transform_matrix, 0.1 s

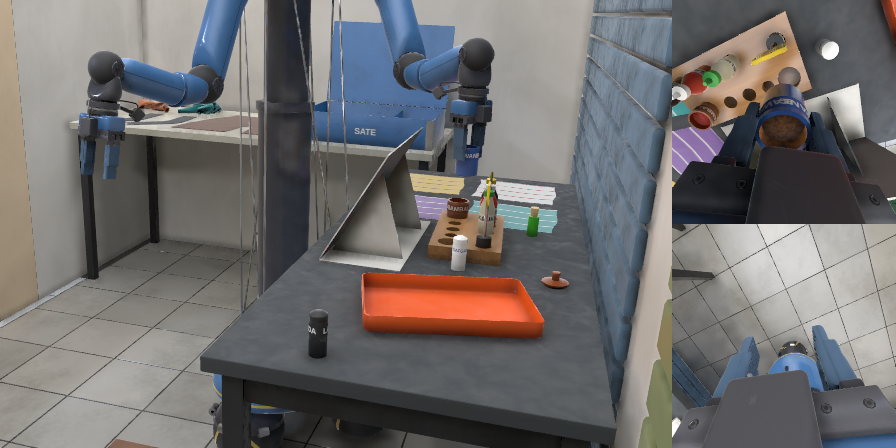R 356 -618 203, 10 -14 -99, -82 -57 0, 60. L 608 174 253, 0 0 -100, 30 -95 0, 52. Base. Camera 1957 -800 568, -86 41 -29, 42 91 4
right matrix: 0.558 -0.824 0.098 0.356 -0.812 -0.567 -0.139 -0.618 0.171 -0.002 -0.985 0.203; gripper: 0.060
left matrix: 0.954 0.300 0.002 0.608 0.300 -0.954 0.002 0.174 0.002 -0.001 -1.000 0.253; gripper: 0.052
base: 0.000 0.000 0.000

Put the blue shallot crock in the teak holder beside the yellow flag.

right matrix: 0.558 -0.824 0.099 0.355 -0.812 -0.567 -0.139 -0.618 0.171 -0.002 -0.985 0.203
left matrix: 0.903 0.430 0.002 0.600 0.430 -0.903 -0.007 0.162 -0.001 0.007 -1.000 0.238; gripper: 0.046
